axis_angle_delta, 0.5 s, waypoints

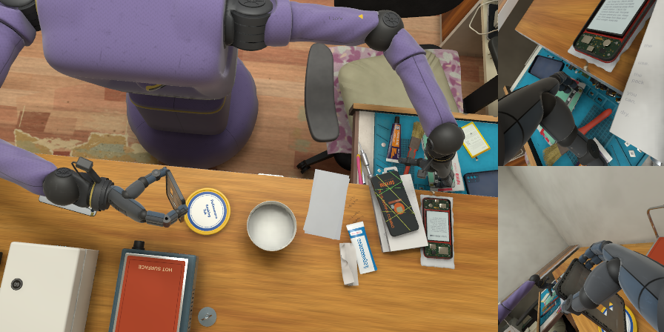R 552 138 317, -53 82 -22, 83 55 5, 71, tips 16 -2 106, 26 85 107, 7 85 107. L 392 733 53, -9 -34 -94, -25 -90 35, 83, tips 17 28 93, 26 -109 95, 7 -109 95. Camera 686 295 1111, -24 -1 -97, -10 100 1

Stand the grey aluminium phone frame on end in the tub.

right position: 2.8 10.8 3.6; rotation: 0.67 0.35 -0.65 25.9; gripper: 5.7; thumb: 0.1 1.9 0.1; index: 0.0 -1.3 0.1; middle: 0.0 -0.7 0.1
left position: 0.0 0.0 0.0; thumb: -0.1 0.0 0.0; index: 0.0 0.0 0.0; middle: 0.0 0.0 0.0
